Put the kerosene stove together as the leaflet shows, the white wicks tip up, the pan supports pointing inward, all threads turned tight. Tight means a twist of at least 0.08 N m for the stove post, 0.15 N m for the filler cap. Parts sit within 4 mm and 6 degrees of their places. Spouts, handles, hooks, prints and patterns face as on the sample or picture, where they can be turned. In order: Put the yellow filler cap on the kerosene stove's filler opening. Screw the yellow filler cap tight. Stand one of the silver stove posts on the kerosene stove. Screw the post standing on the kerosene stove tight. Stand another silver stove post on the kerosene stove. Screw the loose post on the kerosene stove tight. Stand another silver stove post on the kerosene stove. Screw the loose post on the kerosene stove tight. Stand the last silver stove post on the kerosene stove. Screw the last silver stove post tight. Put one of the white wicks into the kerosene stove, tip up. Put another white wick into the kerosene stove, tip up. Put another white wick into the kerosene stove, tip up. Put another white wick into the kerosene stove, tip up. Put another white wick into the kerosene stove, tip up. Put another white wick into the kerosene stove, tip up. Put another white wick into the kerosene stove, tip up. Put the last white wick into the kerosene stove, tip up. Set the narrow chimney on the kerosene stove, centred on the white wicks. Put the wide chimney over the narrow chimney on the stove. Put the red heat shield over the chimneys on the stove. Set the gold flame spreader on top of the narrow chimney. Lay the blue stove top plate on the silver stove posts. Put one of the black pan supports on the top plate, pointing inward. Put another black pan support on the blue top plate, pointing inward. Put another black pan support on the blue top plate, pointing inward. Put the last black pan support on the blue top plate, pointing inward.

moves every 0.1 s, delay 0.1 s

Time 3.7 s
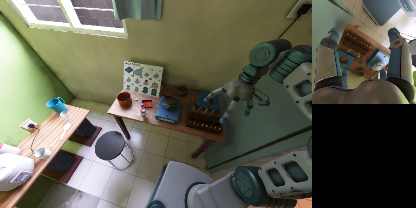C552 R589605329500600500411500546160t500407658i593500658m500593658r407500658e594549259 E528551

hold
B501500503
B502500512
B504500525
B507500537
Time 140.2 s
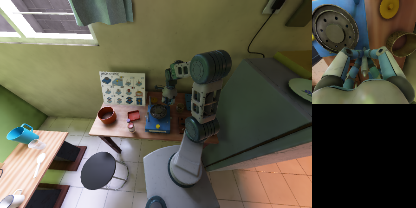C553 R527663378500600500589500546008t500488657i514500656m500515657r487500656e547552326 E489552

R501501501500558500500i473501482m501471481r526501483
R501501501500558500500i473501482m501471481r526501483
R501501501500558500500i473501482m501471481r526501483
R502501500500554500500i473501482m501471482r526501483
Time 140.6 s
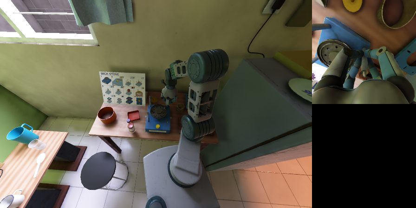C553 R527663379499600500594501465008t500488657i514500656m500515657r487500656e544552326 E489552

R502501500500535500500i473501482m501471482r526501483
Ri473501482m501471482r526501483
R501501499500503499500i473501482m501471481r526501483
Ri473501482m501471481r526501483
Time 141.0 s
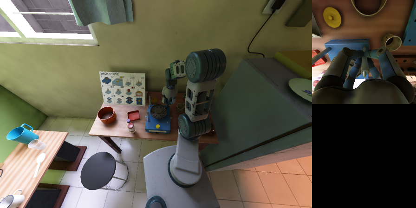C553 R527663379499600500565501424008t500488657i514500656m500515657r487500656e543551326 E489552

Ri473501482m501471481r526501483
R501499500500499500500t500509495i485501492m501485492r514501492
R502498499499497500500t500499500i499500500m500500501r499500500
R502498499499485500500t500498500i502500500m500502500r498500500
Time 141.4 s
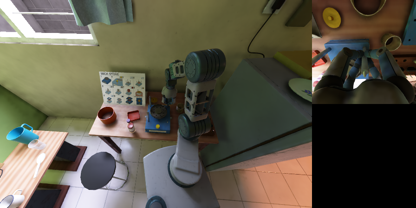C553 R527663379500600500565500424009t500488657i514500656m500516657r487500656e542551325 E489552

R502498499500465500500t500496500i504500500m500504500r496500500
R502499499500451500500t500491499i508500499m500508499r493500499
R501499500500446500500t500491499i508500500m500506500r492500500
R500500500500445500500i504500500m500503500r495500500
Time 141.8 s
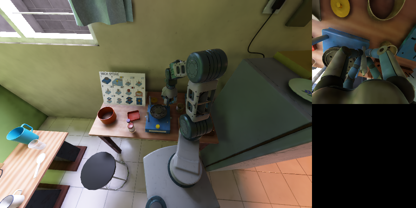C553 R527663378500600500591500458018t500482657i518500657m500520657r482500657e544551325 E489552

R500500500500445501500t500498501i501500501r498500501
R500500500500445501500
R500500500500445500500
R500500500500445500500t500501500
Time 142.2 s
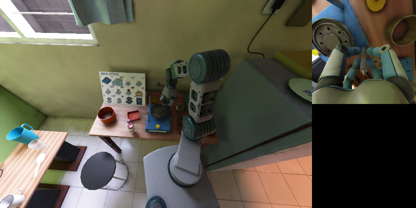C553 R527663378500600500593500536028t500476658i523500657m500523657r477500657e546552326 E489552

R500500500500445500500
R500500500500445500500
R500500500500445500500e507503500
R500500500500446500500
